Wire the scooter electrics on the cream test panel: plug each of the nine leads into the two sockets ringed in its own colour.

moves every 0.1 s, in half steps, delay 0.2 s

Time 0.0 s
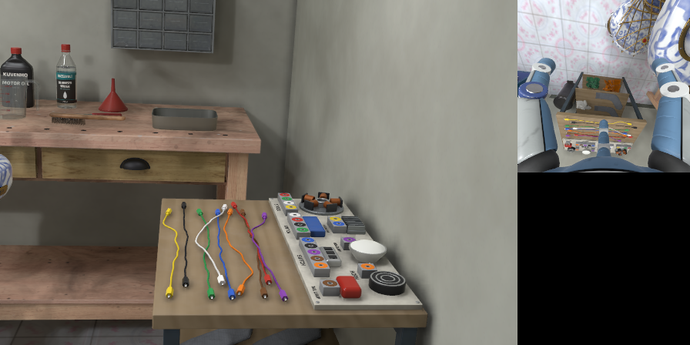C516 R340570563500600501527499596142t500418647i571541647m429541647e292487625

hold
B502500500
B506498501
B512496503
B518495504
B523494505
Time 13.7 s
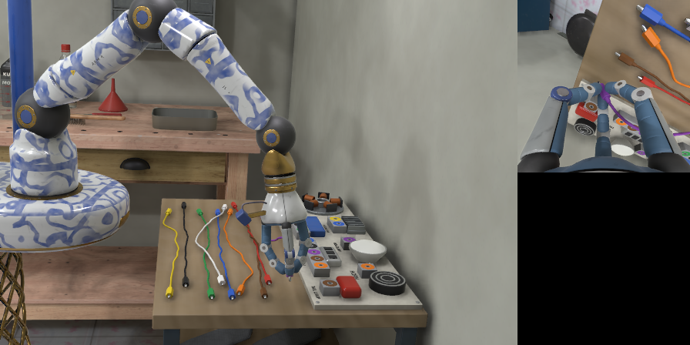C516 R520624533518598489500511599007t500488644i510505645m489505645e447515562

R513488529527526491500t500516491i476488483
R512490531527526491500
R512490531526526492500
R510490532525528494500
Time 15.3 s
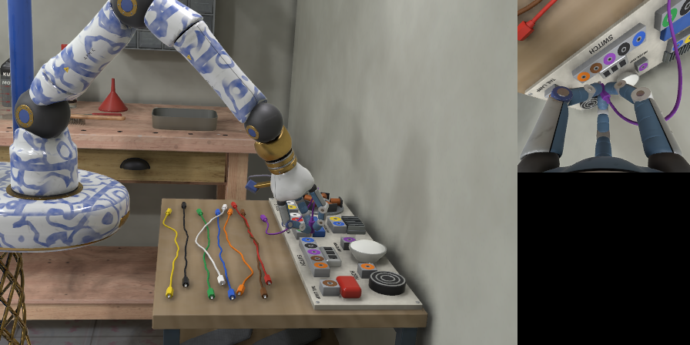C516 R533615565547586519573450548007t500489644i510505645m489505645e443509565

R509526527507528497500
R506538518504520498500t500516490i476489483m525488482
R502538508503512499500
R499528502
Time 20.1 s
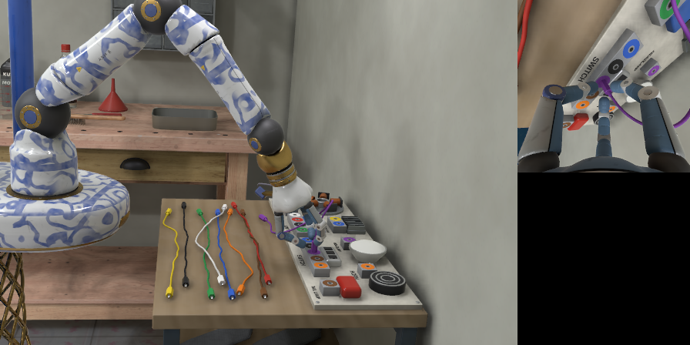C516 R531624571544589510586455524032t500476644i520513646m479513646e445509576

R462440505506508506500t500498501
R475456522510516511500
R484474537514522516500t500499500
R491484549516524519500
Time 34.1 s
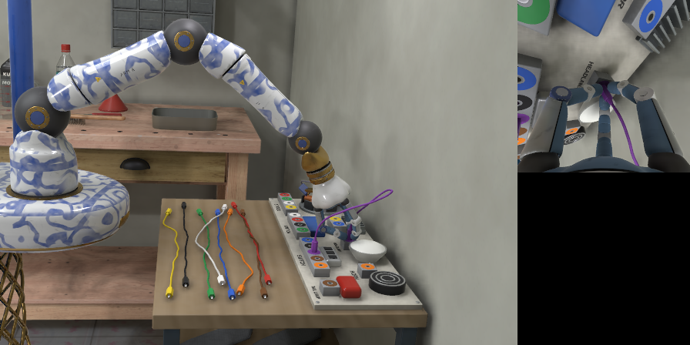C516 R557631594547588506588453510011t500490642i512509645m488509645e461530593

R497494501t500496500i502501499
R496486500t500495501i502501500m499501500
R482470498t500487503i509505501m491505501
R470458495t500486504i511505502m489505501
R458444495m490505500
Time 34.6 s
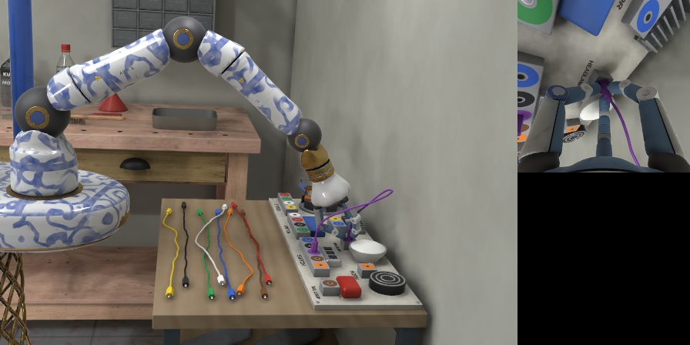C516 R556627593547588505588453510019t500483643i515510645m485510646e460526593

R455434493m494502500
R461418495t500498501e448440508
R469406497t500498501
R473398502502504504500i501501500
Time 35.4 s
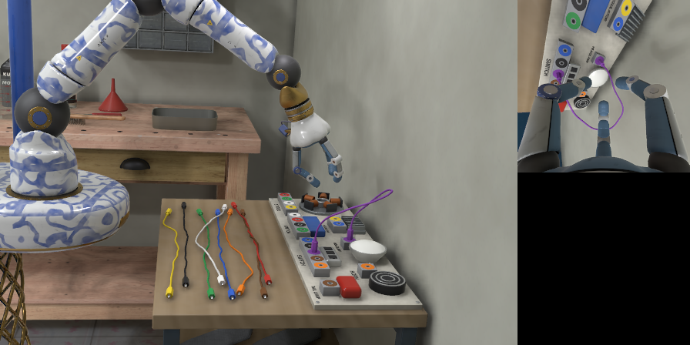C516 R540592595544590505590456504042t500471647i525515647m475514646e439504596

R455496564509526515500t500505500i496497500
R450528573507526516500t500501500i499499500m501499500
R447546578507526516500t500508497i490495496m509495497
R445552577507526516500t500501500i499499500m501499500
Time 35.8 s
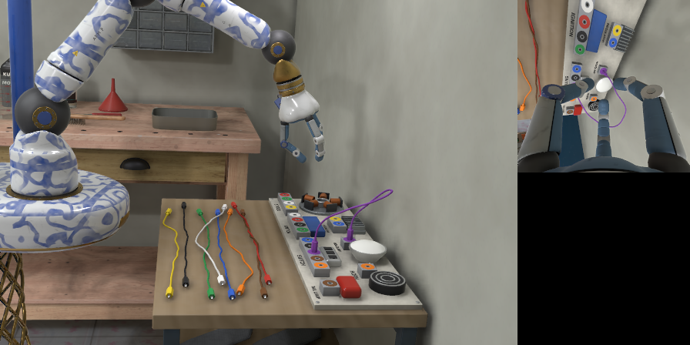C516 R531589608535594504593466484033t500476647i521512647m478512646e434502604

R444552578507526516500t500505498i494496497m506497498
R445550577507526516500t500497502i503502502m498502502
R444554578507528516500t500498501
R445552577505526515500
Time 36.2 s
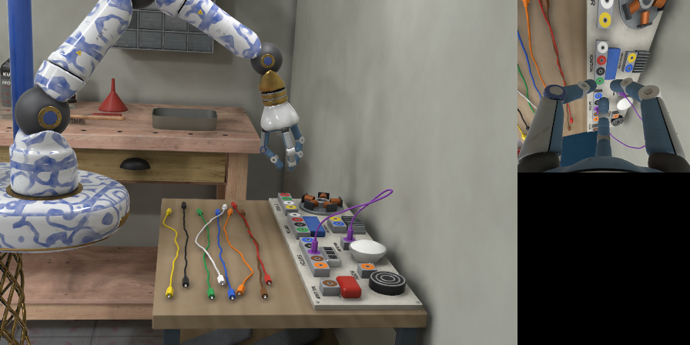C516 R518601625524597503591479464023t500480645i516509645m483510645e432504613

R444552578504526517500
R443552577504528517500m499500500
R445554577503528514500
R445554577502528515500
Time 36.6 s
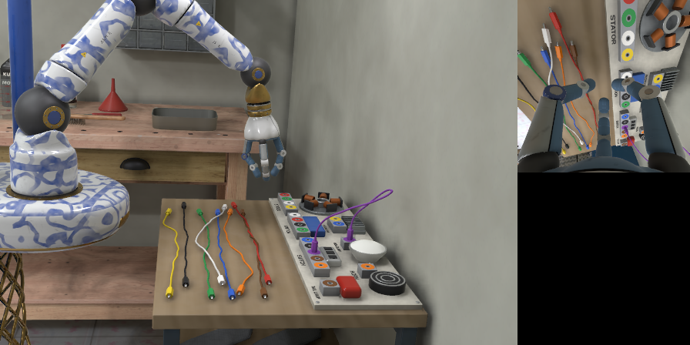C516 R506613641513599502583490445029t500477647i519511647m481512647e431508624

R447554573500526514500
R454558563502522513500e498538548
R462558550501520510500
R478546531500514507500
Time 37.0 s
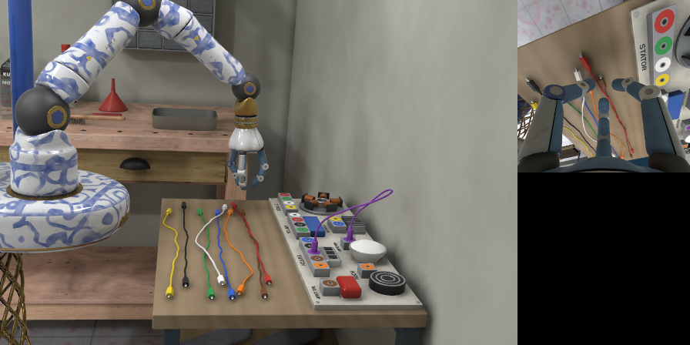C516 R494625657502600500571499430030t500477647i519511647m480512647e430516635

R492530514
R498514503502502501500
hold
R500500500
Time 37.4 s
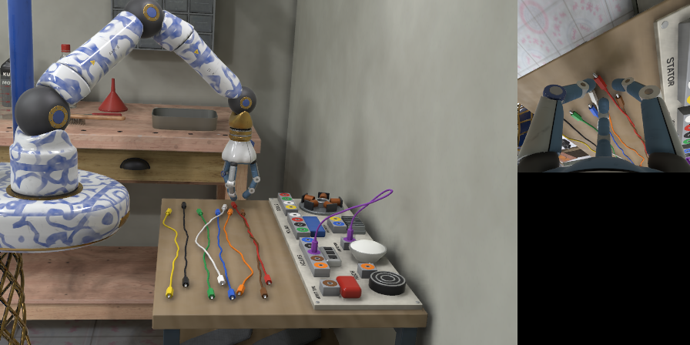C516 R491632661499600500566501425030t500477647i519511647m480512647e431521639

hold
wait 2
R491508499500494500500
R485520498500490500500
R489524498
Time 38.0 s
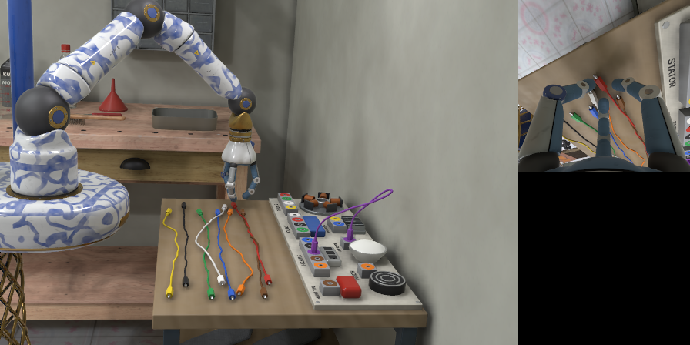C516 R491633661499600501567501426030t500477647i519511647m480512647e431521639

R496524500
R499516502
R500510500
hold
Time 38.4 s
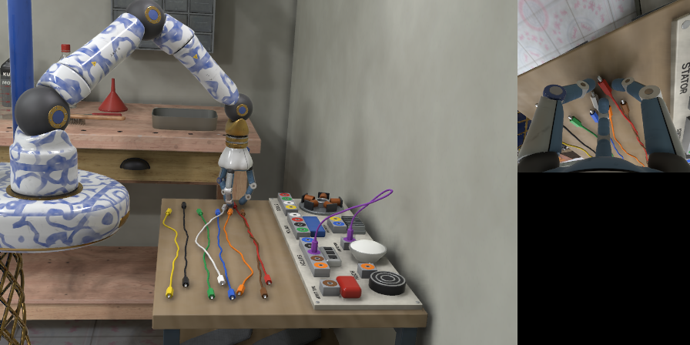C516 R489638661499600500570501428030t500477647i519511647m480512647e432523640

Ri501500500
Rt500503500i498499500m503499500
Rt500505500i496498500m504498500
Rt500505500
Rt500505500i496498500m504497500
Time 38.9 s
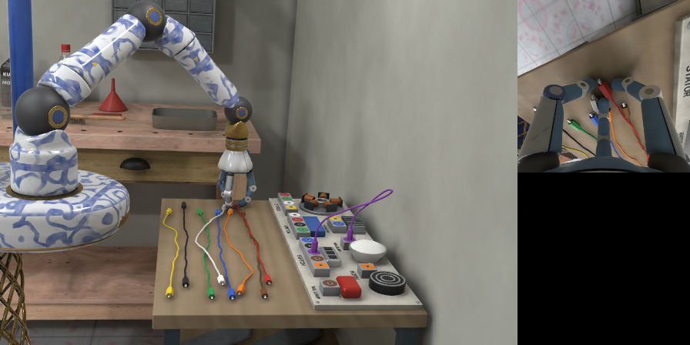C516 R489638661499600501570501428028t500479647i519511647m481511647e433523640

Rt500505500i496497500m504497500
Rt500505500i496497500m504497500
Rt500500499i499500500m505497500
Rt500503498i496497498m504498498
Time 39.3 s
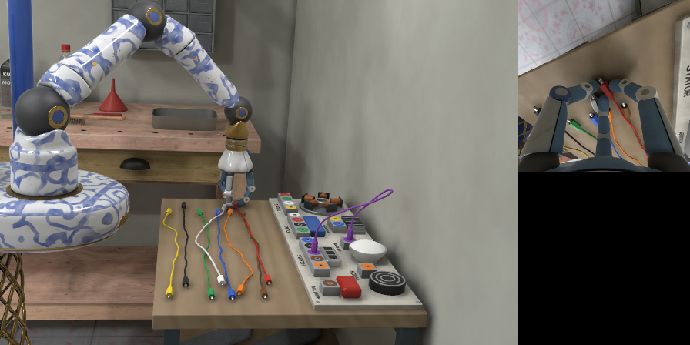C516 R489638661499600501570501428018t500484647i515509647m485508647e433523640

Rt500506497i492495496m507498496
hold
R500500500i492495496m504499498
R500496500i493496496m504499498
R500488500
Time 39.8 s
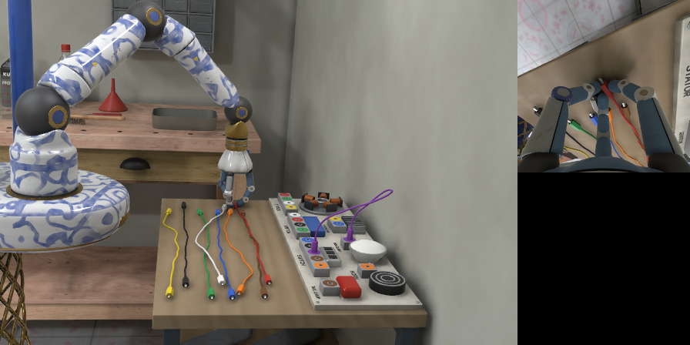C516 R489638661499600501570501428012t500487646i514508647m489505645e433523640

R500480500t500503499
R500476500
R500476500
R500478500
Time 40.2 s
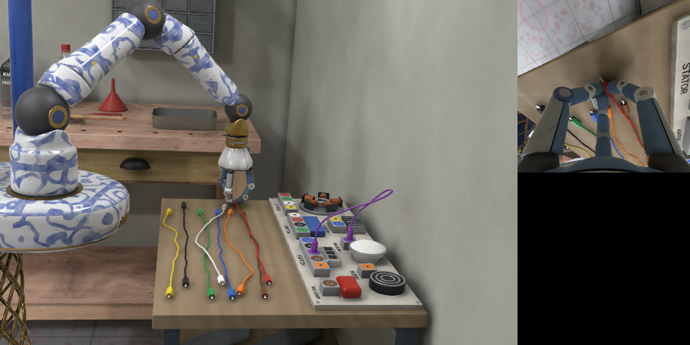C516 R489635661499600501570501428008t500489645i512507645m490504644e431521639

R500486500
hold
hold
hold
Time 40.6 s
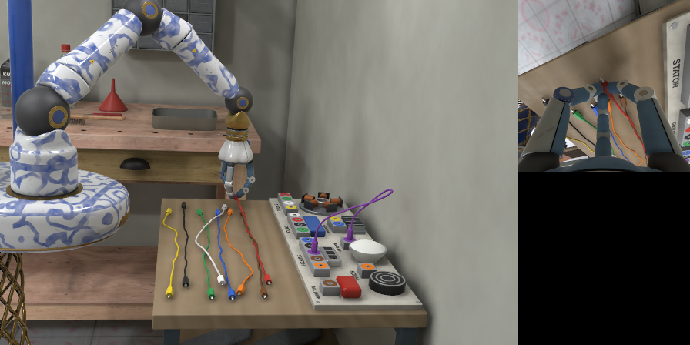C516 R489632661499600501570501428008t500490645i512507645m490504644e430519638

hold
R501500498
R512500500501502498500
R522500502501506498500
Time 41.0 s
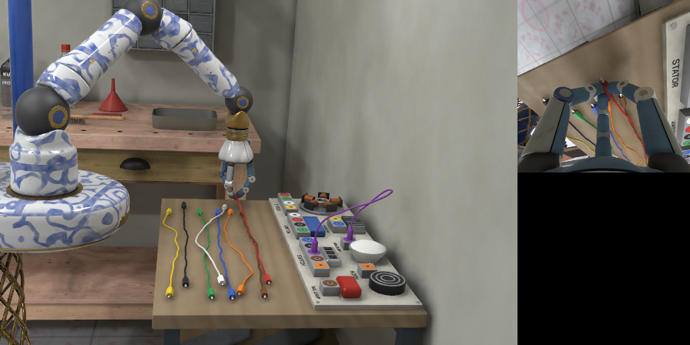C516 R489632661499600501570501428008t500490645i512507645m490504644e430519638

R537502504500508500500
R546504505500510500500
R543506503500510500500
R529512502500508500500
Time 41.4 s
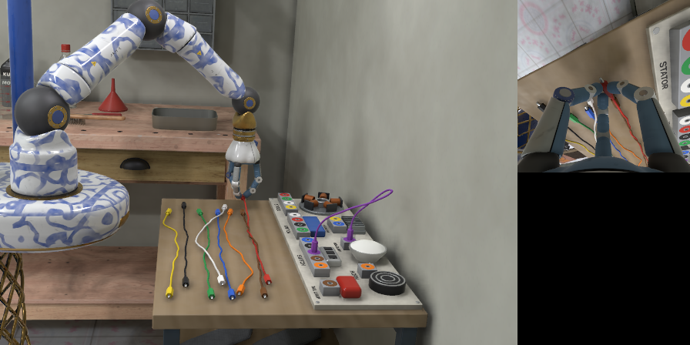C516 R497632662499600501565501424008t500490645i512507645m490504644e435524639

R518518502
R508522503
R502518501
R500512500
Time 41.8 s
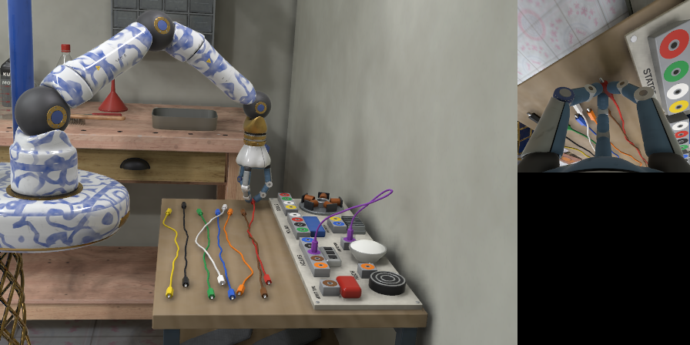C516 R501636663499600501563501422008t500490645i512507645m490504644e438529640

Rt500498500i498498499m501501500
R500502500t500492501i503502500m495505501
Rt500488502i507504501m491507502
Rt500489502i508504501m490507502
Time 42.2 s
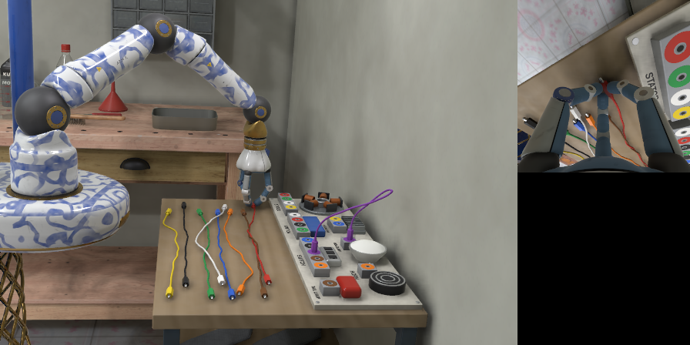C516 R501638663499600501563501422011t500487645i513507645m489505645e439529640

Rt500494501i506503501m494504501
hold
hold
hold
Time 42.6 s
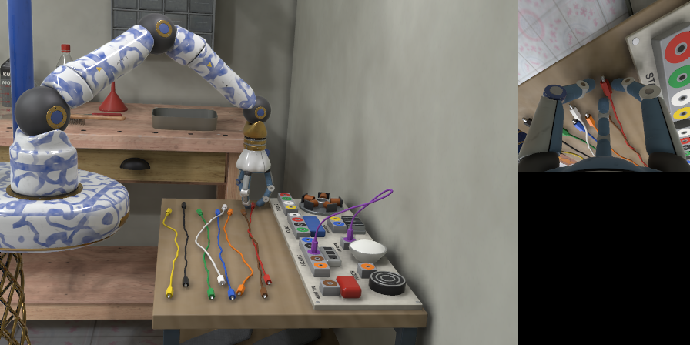C516 R501638663499600501563501422030t500477647i520512647m480511646e439530640

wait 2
R498490499
R499482497
R497476486
R494476472
R489484453
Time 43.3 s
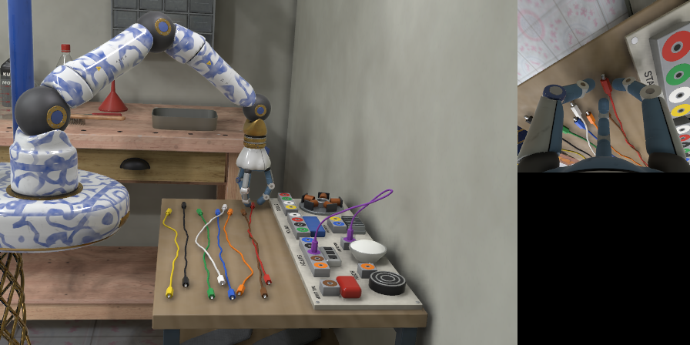C516 R501635662499600501563501422030t500477647i520512647m480511646e438527639

R486494439
R487498445
R490498459
R495498478
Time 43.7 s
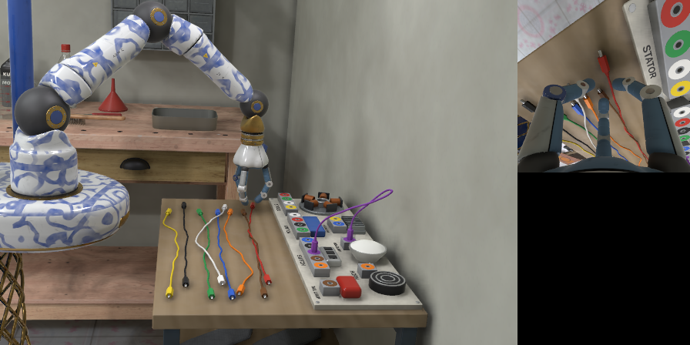C516 R499633652500600501563501422030t500477647i520512647m480512646e437520634

R497500493
hold
hold
hold
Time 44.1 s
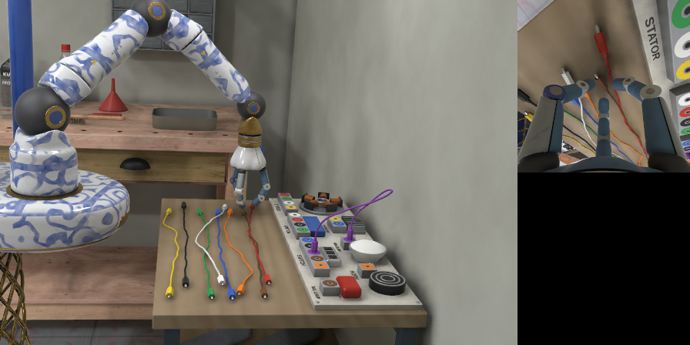C516 R497632648499600501563501422030t500477647i520512647m480512646e436519633

R493510500t500502500i498499500m501499500
R484520499498498499500t500504498i495497498m504498498
R487522499t500503500i498499500m501499500
R494518499t500502499i498499499m501499499
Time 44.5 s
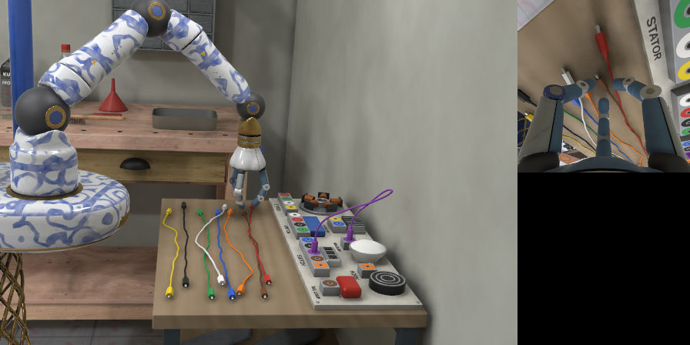C516 R496634648499600501563501422029t500478647i520511646m481511646e436520633

R494514499t500505498i495497498m505497498
R491508499t500499501i501501501m499500501
R493506500t500502499i497498499m503498499
R500506500t500505498i493496497m507496497
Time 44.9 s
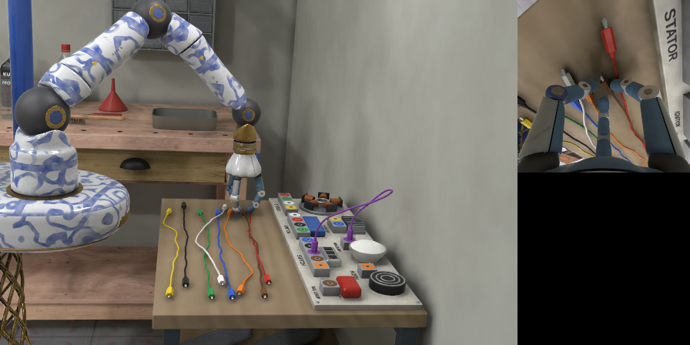C516 R494638648500600500563500423020t500482645i516509645m484509645e436520634

Rt500504498i495497498m504498498
Rm503499499
Rt500502500m500501501
R500502500
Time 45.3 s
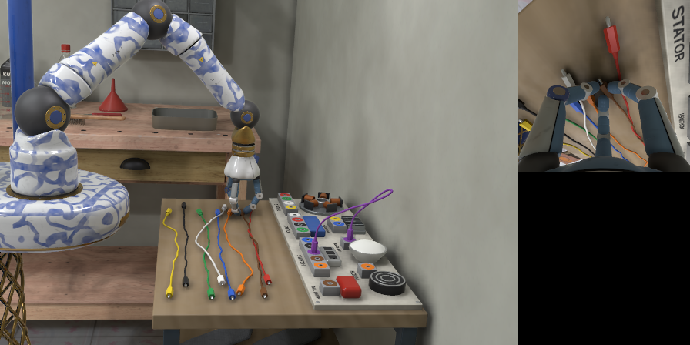C516 R494639648500600500563500423014t500484644i513508644m487507643e437521634

Ri497498499m501500500
hold
Rt500502500m502500500
hold
Rt500503499i497497499
R501496498i496497499
R503490499t500503499
R503482499m502499499
R503474502m503499499
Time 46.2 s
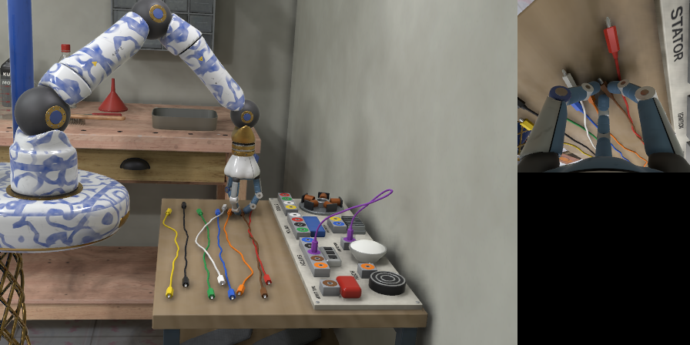C516 R494638648500600500563500423012t500486645i512507645m488507644e436520634

R503474502t500502500i496498499m504498499
R504478500t500501500i498499499m502499499
R503488499t500502500i497499499m503499499
Rt500502499i495498498m504498498
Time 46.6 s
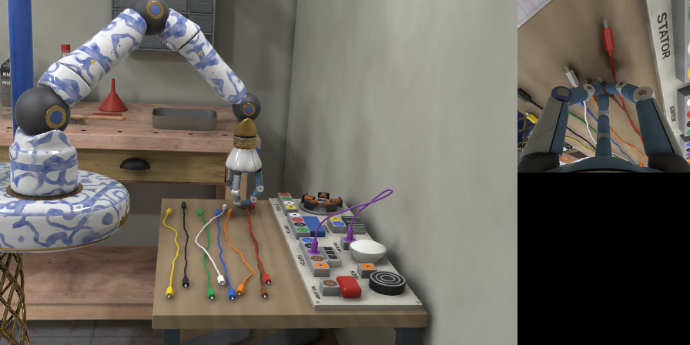C516 R495633648500600500563500423008t500488645i511505645m489506645e435518633

Ri495498497m505498497
Rt500502499
hold
hold
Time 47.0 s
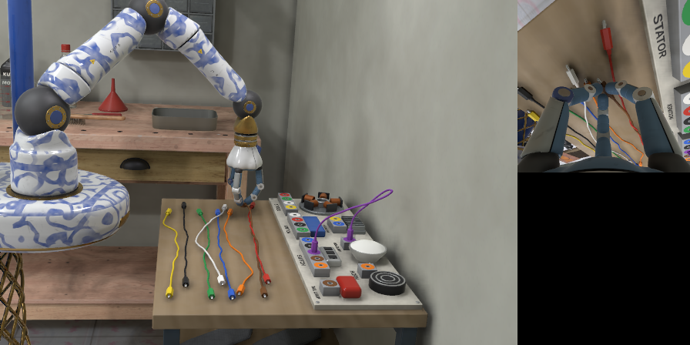C516 R495632648500600500563500423007t500490644i510505644m489505644e435518633

hold
hold
hold
R502498501500502500500
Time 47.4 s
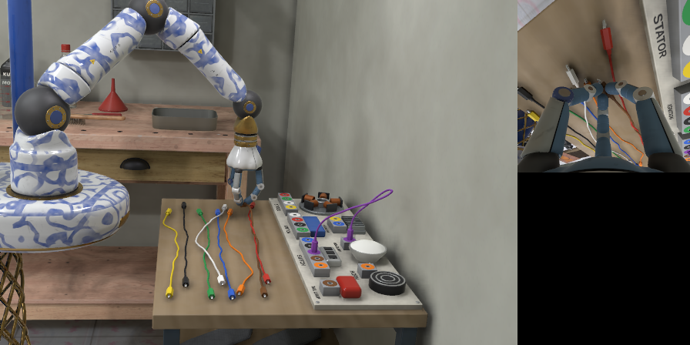C516 R495632648500600500563500423007t500490644i510506644m489505644e435518633

R509500501500508500500m505499498
R516502501500516500500t500502499i495497497
R525502501500526500500
R532502501500534500500i494497497
